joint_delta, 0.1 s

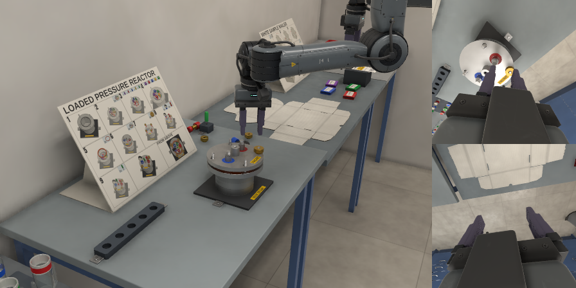R joints -40 12 -7 138 31 -98 -18, 198 -269 1099, 0 0 -100, 0 -100 0, 94. L joints -7 -5 32 99 -78 -90 -15, 315 329 990, 0 0 -100, -87 -50 0, 36. Torso joints 726. Base. Camera -147 1426 1510, 42 -80 -43, -88 -47 1

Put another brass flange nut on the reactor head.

R503500500499500498500500 L502500500499500499500500 B545492500
